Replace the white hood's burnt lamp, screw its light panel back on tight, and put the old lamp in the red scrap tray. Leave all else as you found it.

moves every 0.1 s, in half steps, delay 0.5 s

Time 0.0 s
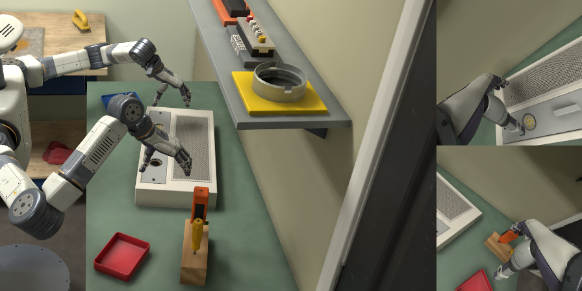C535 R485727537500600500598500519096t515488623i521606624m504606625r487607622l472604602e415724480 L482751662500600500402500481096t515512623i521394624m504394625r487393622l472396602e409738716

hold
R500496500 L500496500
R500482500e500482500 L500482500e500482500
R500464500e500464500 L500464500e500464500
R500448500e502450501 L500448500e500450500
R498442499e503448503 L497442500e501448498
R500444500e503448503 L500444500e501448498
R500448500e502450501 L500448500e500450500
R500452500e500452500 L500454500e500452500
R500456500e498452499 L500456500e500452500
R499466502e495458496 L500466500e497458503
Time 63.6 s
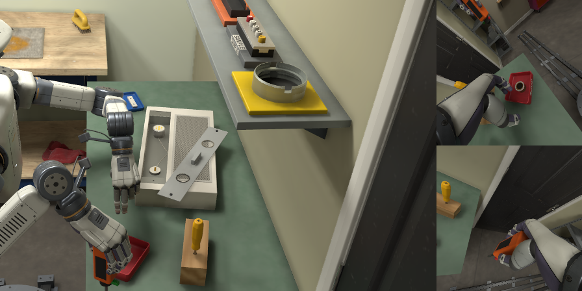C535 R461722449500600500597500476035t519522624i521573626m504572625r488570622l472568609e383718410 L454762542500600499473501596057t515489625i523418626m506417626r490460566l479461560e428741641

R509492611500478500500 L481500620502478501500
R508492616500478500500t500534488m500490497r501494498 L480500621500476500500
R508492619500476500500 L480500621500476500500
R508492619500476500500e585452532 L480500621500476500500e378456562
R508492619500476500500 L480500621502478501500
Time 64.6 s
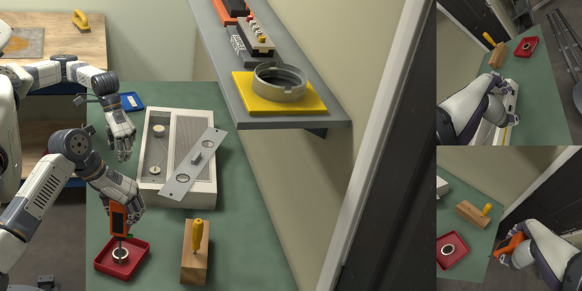C535 R464720482500600500600500499035t520522624i521573626m504572625r488570621l472568609e407706416 L444762598500600499439501580057t515489625i523418626m506417626r490460566l479461560e381735684

R511492618500476500500e573460578 L478500620500476500500
R519494615500476500500e569472583 L478500620500478500500
R529494612501476498500e562478582 L481500620500478500500
R540496608501476498500e556486583 L480502621500476500500
R552496603501474498500e550492581 L480502621500476500500
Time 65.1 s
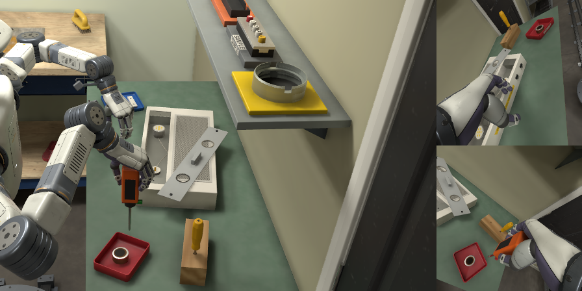C535 R466719513499600500598501521035t520522624i521573626m504572625r488570621l472568609e428695429 L439762630500600500424500565057t515489625i523418626m506417626r490460566l479461560e352721690

R565498593500474500500e545500577 L480500621502476501500
R579500586500474500500e541508573 L480500621503476500500
R588502578501476498500e537512572 L480500621500476500500
R595504571501476498500e532516568 L480500618500478500500
R595504564501478498500 L480500618500478500500
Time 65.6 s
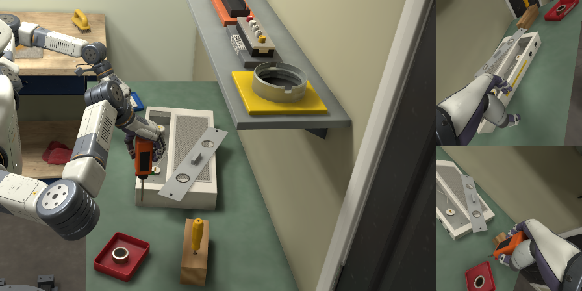C535 R470718538500600499592501538035t520522624i521573626m504572625r488570621l472568609e444688450 L434762656500600499414501551057t515489625i523418626m506417626r490460566l479461560e334706687

R592504558501478498500 L480500618503478500500
R578504550501482498500r501495499 L480504618501476498500
R557500537501486498500 L481512617500478500500
R535498521 L482536597500480500500
R515496507 L490568559
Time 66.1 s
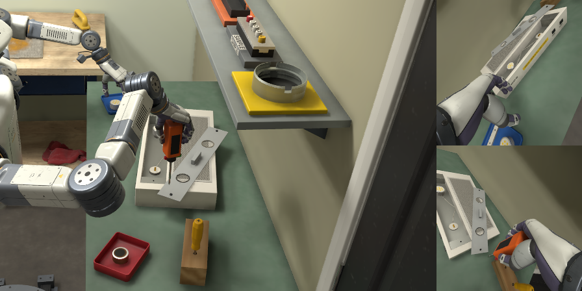C535 R490718562499600499581501559035t520522624i521573626m504572625r488570621l472568609e454690468 L429762688500600499405501531057t515489625i523418626m506417626r490460566l479461560e327701684

L494582526502494501500
L499572507
L500544503
hold
L498504499
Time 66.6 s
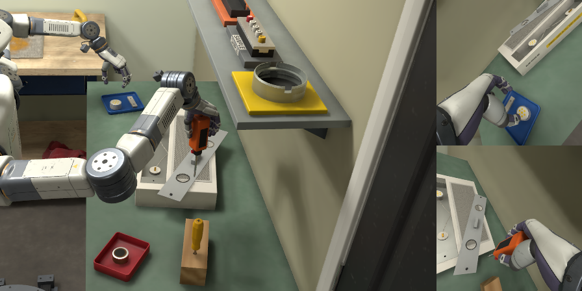C535 R506720573499600500572501569035t520522624i521573626m504572625r488570622l472568609e458693483 L425764714501600499401501514057t515489625i523418626m506417626r490460566l479461560e329703685

hold
hold
R500498500
hold
hold
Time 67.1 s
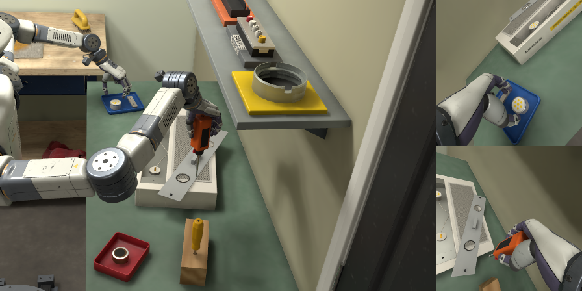C535 R507720574500600500572500569035t520522624i521573626m504572625r488570622l472568609e458693483 L424779720500600500401500510057t515489625i523418626m506417626r490460566l479461560e332707687

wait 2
L500512503
L502526504
L502538501
L502542501501502498500
L500540500
L500532500
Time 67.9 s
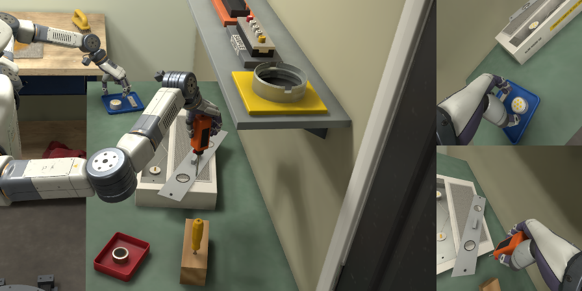C535 R507720574500600500572500569035t520522624i521573626m504572625r488570622l472568609e458693483 L424779720500600500401500510057t515489625i523418626m506417626r490460566l479461560e332706687

L500518500
L500508500
hold
Lt500494500i500505500m500506500
Lt500497500i500501500m500502500
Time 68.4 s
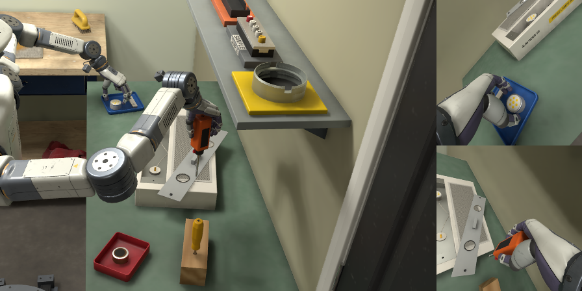C535 R507720574500600500572500569035t520522624i521573626m504572625r488570622l472568609e458693483 L424787720501600500401501511057t515489625i523418626m506417626r490460566l479461560e335709688

Lt501483498i500508499m500508498r500500498l500500498
Lt500496500i500505500m500506500r500499500l500501500
Lt500501500i500505500m500505500r500500501
Lt500493499i500504500m500503500r500500501
Lt502473493i499510498m500508497r500500498l500499498
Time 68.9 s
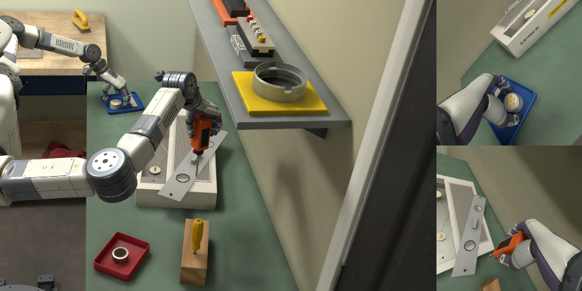C535 R507720574500600500572500569035t520522624i521573626m504572625r488570622l472568609e458693483 L424790720501600500401501511054t515488625i523419626m506418626r490460566l479461560e336710688

Rt501533488r500495499 Lt504459485i498517495m499515494r500500497l501500497
Li498519495m499517494r500500497l501499497
Lt504464487i498521495m500518494r500500497l501499497
Lt504467489i498520496r500500497
Lt503470490i498518496m500515495r500500497l500500498
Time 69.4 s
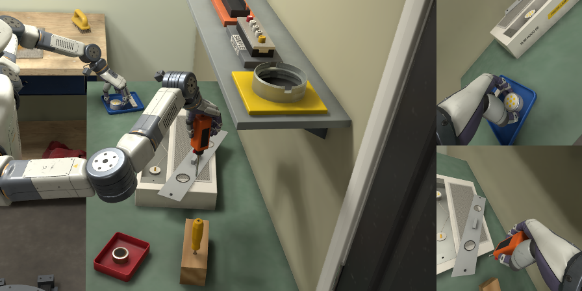C535 R507720573500600500572500569035t520522624i521573626m504572625r488570622l472568609e458693483 L424790720501600500401501511042t515482624i524425626m506426625r490460566l479462560e336710688

Lt503474492i498515497m500513496r500500497l500500498
Lt502478494i499513498m500511497l500500498
L498490499t502482496i499511498m500509498r500499497l500499498
L498476499t502484496i499510498m500508498l500499498
L500448500m500507498
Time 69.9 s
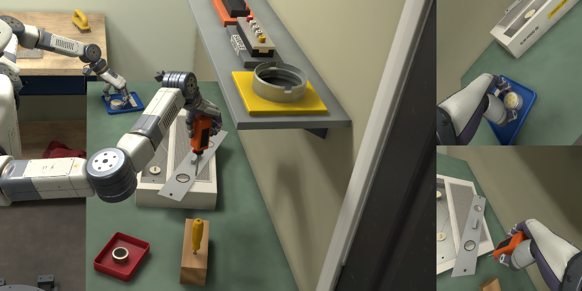C535 R507720574500600500572500569035t520522624i521573626m504572625r488570622l472568609e458693483 L424790720501600500401501511038t515478624i524424625m506425625r490460561l479460555e336710688

L500420500m500508498r500499499l500499499
L503398497497500500500t502478495i499513498m500510497
L509388489494502501500t502474493i498514497m500512496r499498499
L524402471487506500500t502473492i498515497m500513496
L548426449478510498500
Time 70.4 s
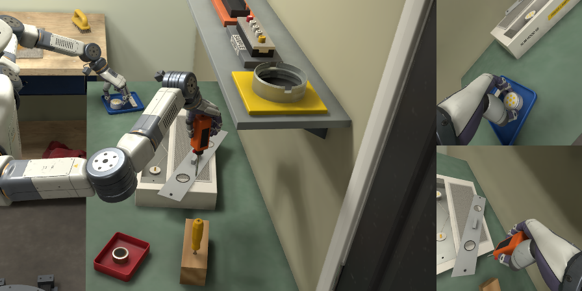C535 R507720574500600500572500569035t520522624i521573626m504572625r488570622l472568609e458693483 L424788720501600500401501511039t515479624i524424625m506425625r490459557l478459552e335709688

L566456427470514496500m500512497
L575474419464514496500t503474493
L577480416464516496500
L577482416464516496500t502475493i499514497
L576484418464516496500t502477494i499513498m499511497
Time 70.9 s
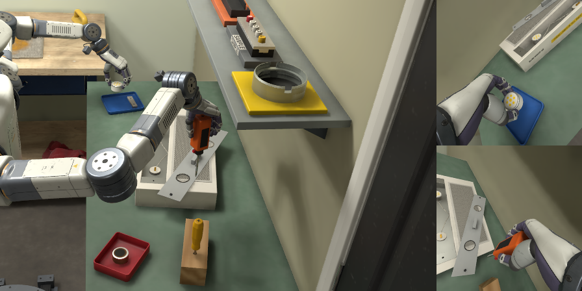C535 R507719573500600500572500569035t520522624i521573626m504572625r488570622l472568609e458693483 L426765718501600497401501512038t515478624i524424625m506426625r490457556l478458551e332705686

Rt499534488r500495498 L577484416463514495500t502478494i498512498m499510497
L577484416464516496500t502479495i498512498
L579484415465516495500m500509497e580538494
L576484415465516495500
L576484415464514496500
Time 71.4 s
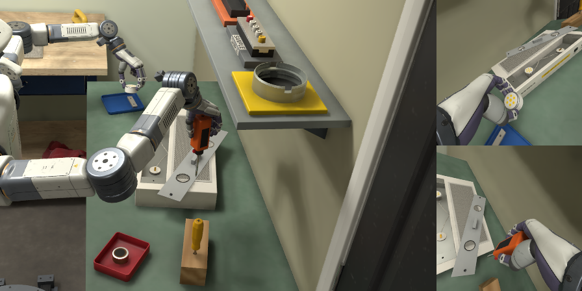C535 R507720574500600500572500569035t520522624i521573626m504572625r488570622l472568609e458693483 L443758698502595470403509523038t515479624i524425625m506426625r490457556l478458551e345715690

L577484413464516496500
L579486415464514496500t502477495
L576486418465514495500
L571486421467514496500
L562488432473512495500e579522461
